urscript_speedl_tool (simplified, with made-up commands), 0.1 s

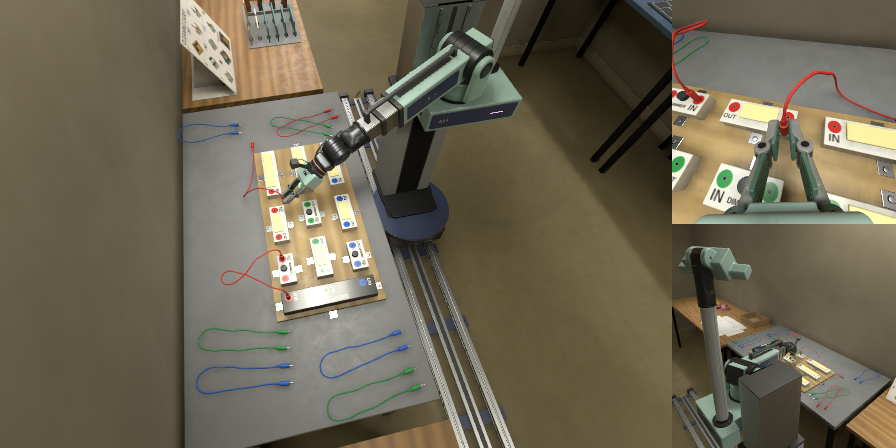R -163 1003 711, -73 58 -38, -46 0 89, 12. Base. Camera 1096, 0 86 52, 100 0 0

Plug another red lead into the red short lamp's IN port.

speedl(in_tool([0.048, 0.018, 0.086, 0.00, 0.00, 0.00]), a=5)
rq_move(255)
set_base([0.000, 0.000, 0.00])
